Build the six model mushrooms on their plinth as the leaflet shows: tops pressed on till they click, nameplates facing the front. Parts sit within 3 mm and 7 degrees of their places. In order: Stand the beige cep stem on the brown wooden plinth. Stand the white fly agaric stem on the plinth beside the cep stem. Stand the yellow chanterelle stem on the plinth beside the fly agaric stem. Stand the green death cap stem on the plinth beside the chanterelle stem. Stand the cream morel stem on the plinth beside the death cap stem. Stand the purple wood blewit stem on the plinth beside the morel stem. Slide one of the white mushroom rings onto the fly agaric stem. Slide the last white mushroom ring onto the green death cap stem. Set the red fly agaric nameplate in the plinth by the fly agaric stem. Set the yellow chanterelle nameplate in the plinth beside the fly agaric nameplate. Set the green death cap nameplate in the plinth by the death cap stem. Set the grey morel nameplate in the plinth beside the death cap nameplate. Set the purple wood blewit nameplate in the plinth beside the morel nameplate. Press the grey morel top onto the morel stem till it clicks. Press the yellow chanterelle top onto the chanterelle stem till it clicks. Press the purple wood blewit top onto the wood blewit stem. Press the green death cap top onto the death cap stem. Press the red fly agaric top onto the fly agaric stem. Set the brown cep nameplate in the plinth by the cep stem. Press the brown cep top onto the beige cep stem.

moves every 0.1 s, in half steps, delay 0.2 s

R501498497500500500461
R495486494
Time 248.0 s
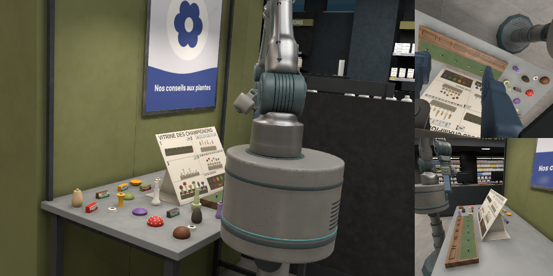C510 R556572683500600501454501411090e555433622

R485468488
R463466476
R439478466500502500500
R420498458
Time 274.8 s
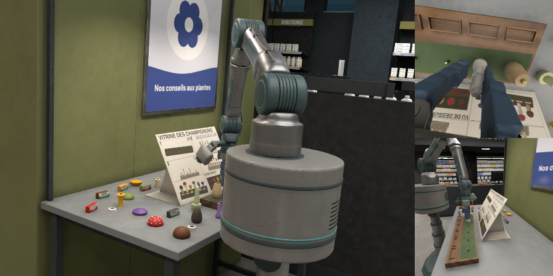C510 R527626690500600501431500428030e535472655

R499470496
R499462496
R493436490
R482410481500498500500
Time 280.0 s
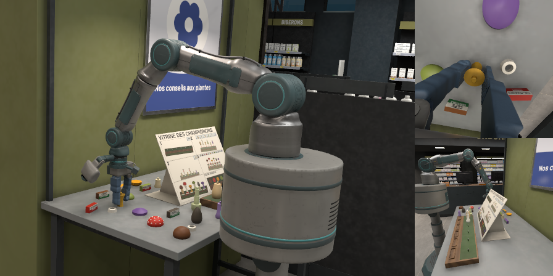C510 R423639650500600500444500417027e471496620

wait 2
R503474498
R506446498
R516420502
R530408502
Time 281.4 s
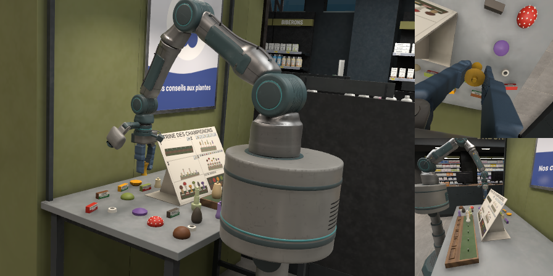C510 R446607654499600501444500417026e489462620

R604482531499500498500
R601484535
R598484537
R598484540
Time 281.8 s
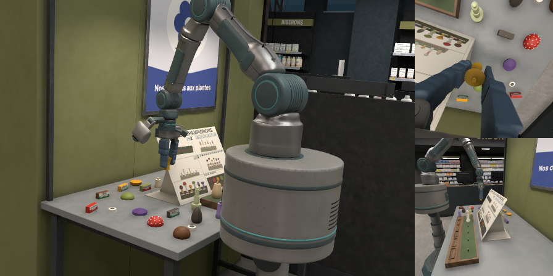C510 R468602661498600500444499417026e502455625

R597484542
R597484545
R593486548
R593486550
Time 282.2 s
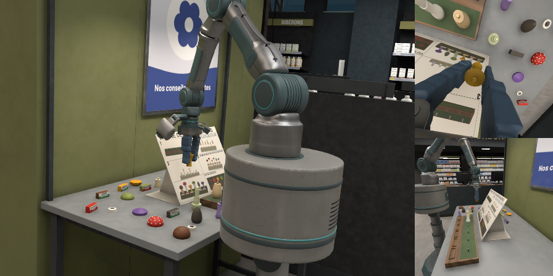C510 R489599670499600500444499417026e515451631

R591488554
R590490557
R587498559500500500500
R585508560
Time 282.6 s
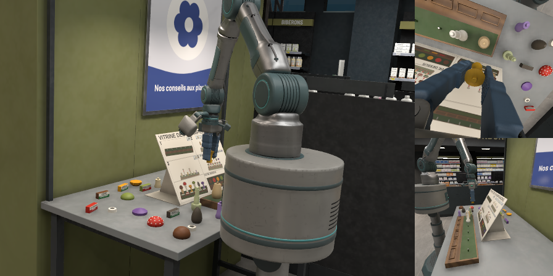C510 R508597681499600500444499417026e527450636

R581524561
R574540558
R562560550
R547576540
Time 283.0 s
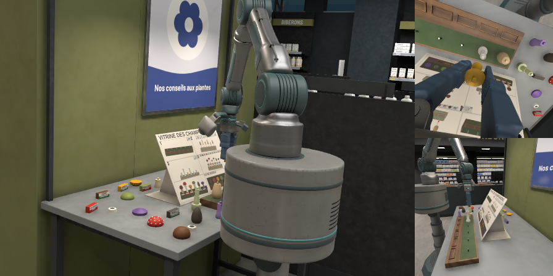C510 R527599695498600499444498417026e539454644

R530584525
R516582513
R507568503
R502548499
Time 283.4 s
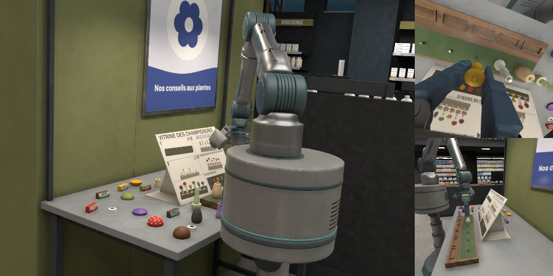C510 R537615704499600499444498417026e544468655

R501522497
R499506496
hold
hold
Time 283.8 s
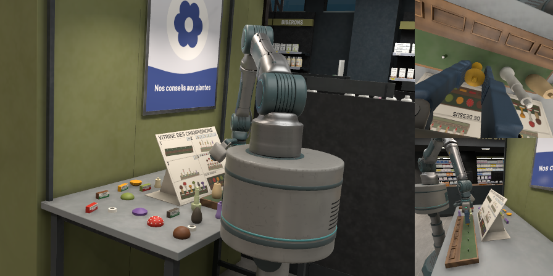C510 R538626704499600499444499417026e544477659

hold
hold
R501496497
R499496496
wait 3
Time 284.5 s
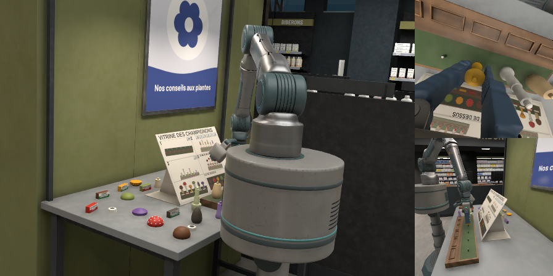C510 R538626704499600499444499417026e544477659

R500498500
R500502500
R500504500
R502508499
R501508497
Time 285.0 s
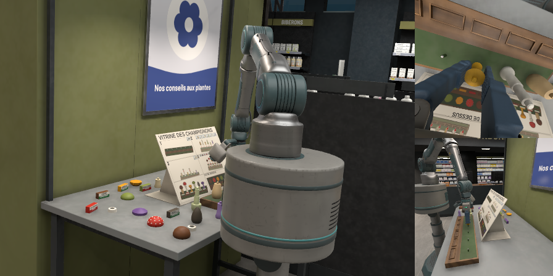C510 R538627704499600499444499417026e544477659

R502510496
R501508497
R501510497
R501508497
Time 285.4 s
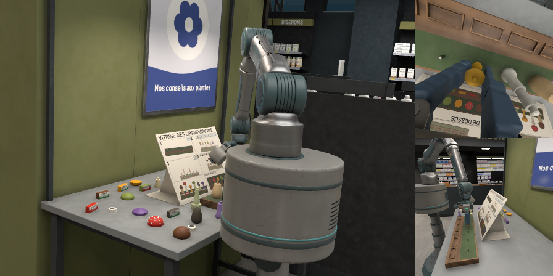C510 R538629705499600499444499417026e544479660

R501508497
R501508497
R501506497
hold
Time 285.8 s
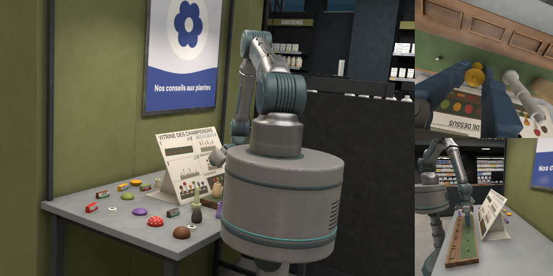C510 R538631705499600499444499417026e544481661

hold
R501498497
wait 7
R501496497500500500517
hold
hold
hold
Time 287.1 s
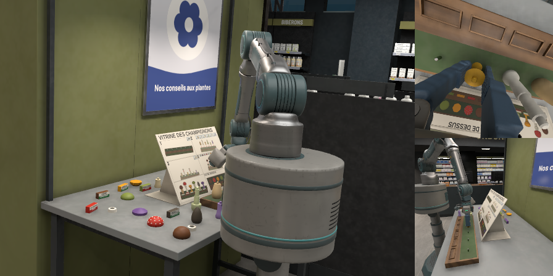C510 R538632704499600499444499417026e544482661

hold
hold
R501486497
R499476496
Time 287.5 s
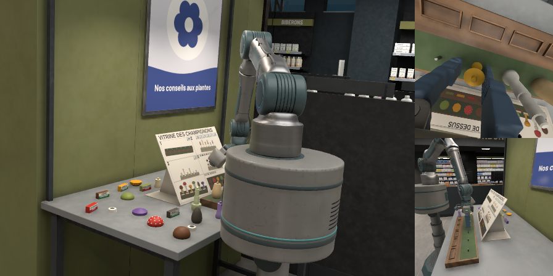C510 R538632704499600499444499417043e544482661

R499470496
R498464494
R497438492
R493414486
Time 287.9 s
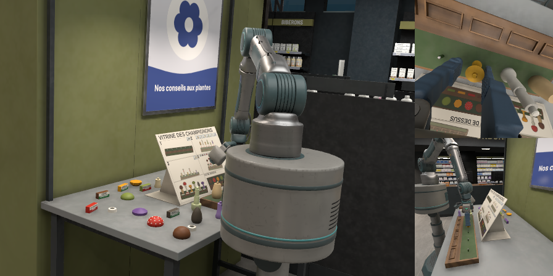C510 R537628704499600499444499417043e544479660

R484402473
R472406459
R460420445499500498500
R449436433498500497500
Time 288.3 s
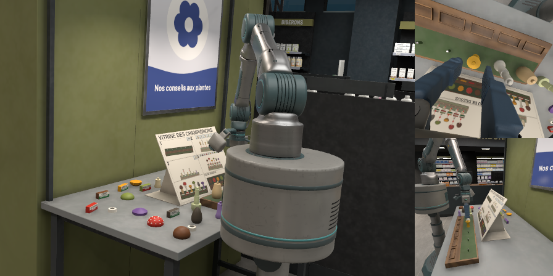C510 R536615703499600500444499417043e543465653

R442456423498500497500
R439472418498500497500
R437486415
R436494416499500498500
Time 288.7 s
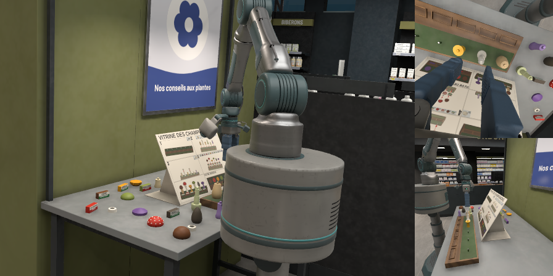C510 R527599691501600500444500417043e536452641

R436504413498500497500
R437512414
R440526418497500499500
R444538424497500499500
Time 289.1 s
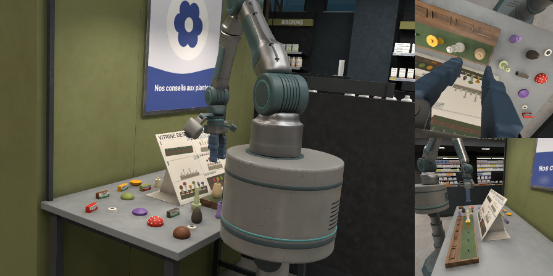C510 R511597671503600499444501417043e526447633

R455554441
R469562458
R484556477500500500500
R494542487
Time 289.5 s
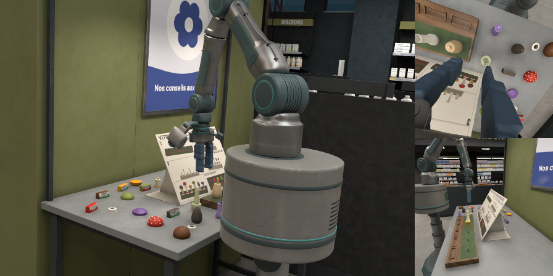C510 R499606656505600498444501417043e514451630

R498522494
hold
hold
hold
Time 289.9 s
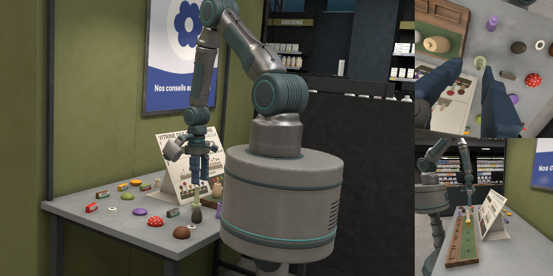C510 R497615653505600498444501417043e508458634

R501518497498500501488
R501538497497500499500
R501554497
R501556497
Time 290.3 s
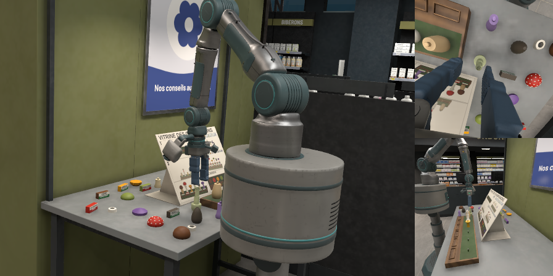C510 R497617653505600497444501417042e507460635

R501552497
R501542497
R501530497
R501520497
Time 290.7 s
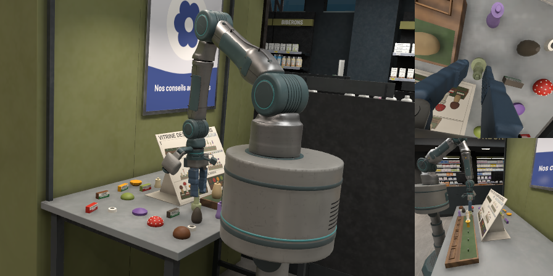C510 R497628653505600496444500417031e504470640

R501510497
hold
hold
hold
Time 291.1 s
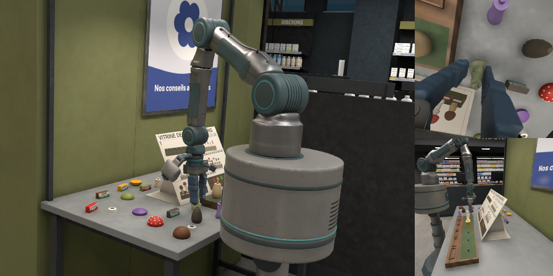C510 R497634653505600496444500417031e502475642

R502496499500500500478
hold
R501498497
hold
hold
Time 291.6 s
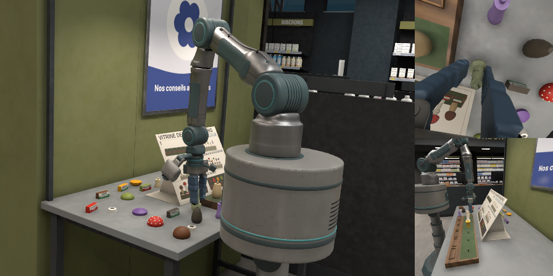C510 R497634653505600496444500417029e502475642

hold
hold
hold
R503476505
R507452517
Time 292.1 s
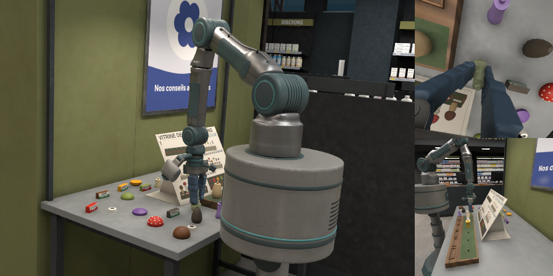C510 R496634653505600496444500417019e502475642

R515436543
R523438566
R530448586
R535460594
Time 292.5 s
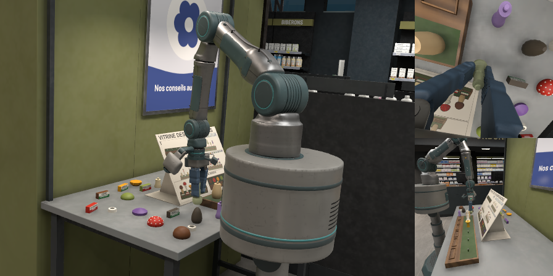C510 R498626657505600497444500417019e507468641

R542468597
R550474594
R557476590
R560478587
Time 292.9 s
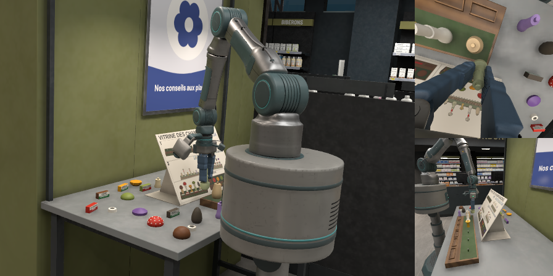C510 R505617677505600496444499417019e518465645

R565478584
R572478579
R578480575500498500500
R583484572
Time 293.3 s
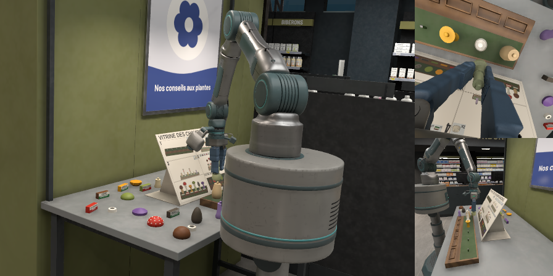C510 R518613696505600496444499417019e530467651

R587494567502500499500
R586506560
R578522551
R565538538
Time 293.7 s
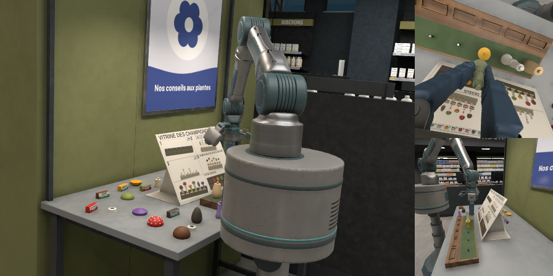C510 R535611712505600495444499417019e541471656

R541544521
R520538508
R507520500
R502506496
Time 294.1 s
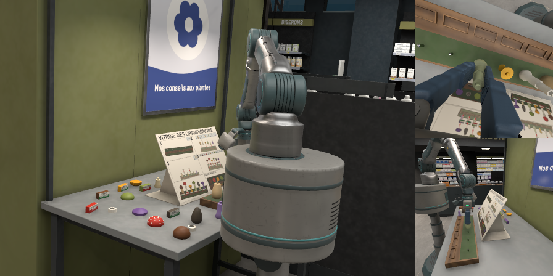C510 R549618721505600495444499417019e549481661

hold
hold
hold
R499500498501500502500
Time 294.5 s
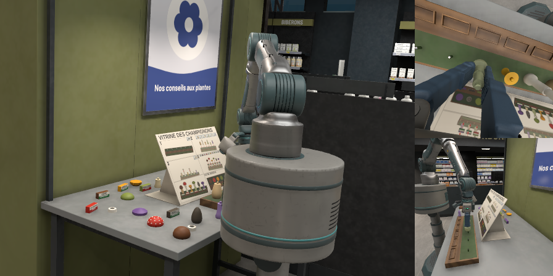C510 R550621722505600496444500417019e550483662

R497502499
R497504499499500503500
R499506498
R501508497
R502508496
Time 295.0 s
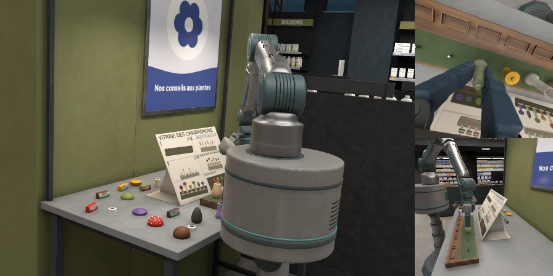C510 R549622722504600496444499417019e550484663

R501510497
R499510498
R499508498
R501508497
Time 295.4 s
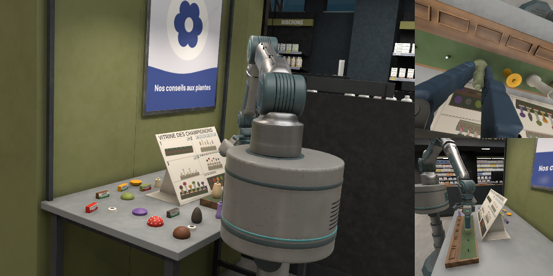C510 R550625722504600496444499417019e550486663

R501508497
hold
hold
R502498499500500500500
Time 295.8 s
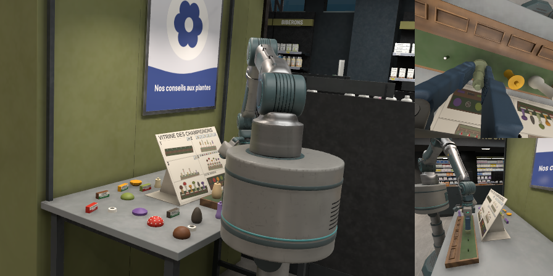C510 R550627722504600496444499417019e550487664

hold
hold
hold
R501496497
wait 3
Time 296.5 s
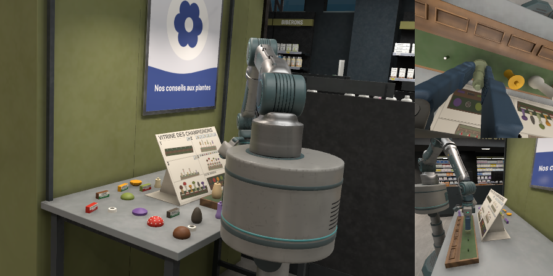C510 R550627722504600496444499417019e550488664

R501496497500500500511
hold
hold
hold
hold
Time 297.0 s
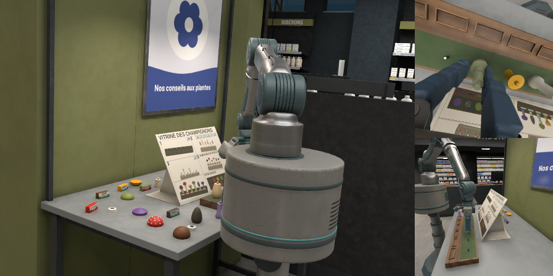C510 R550626722505600496444499417030e550487664

hold
R499488496501500502505
R498478494
R498470494
R499464496500502500500
R494438499502504499500
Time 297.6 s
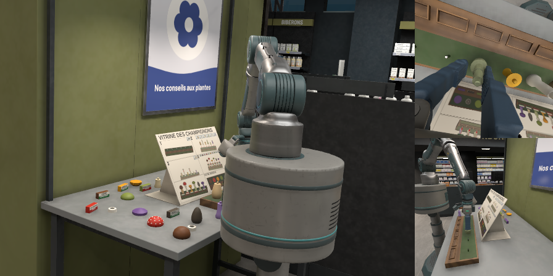C510 R549624722504600496444499417035e550485663

R486412497502508499500
R472398498502516499500
R459402498502524499500
R444410503504532499500
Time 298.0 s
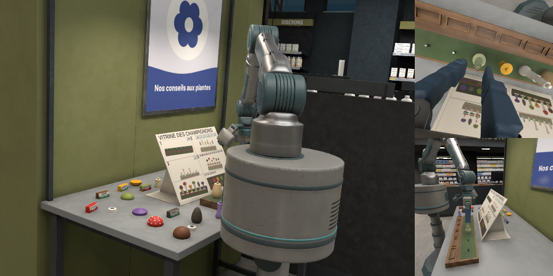C510 R547610722504600497440500420035e549476659

R432418503506538498500
R422428500506544497500
R415436501507548498500
R409446503507552501500
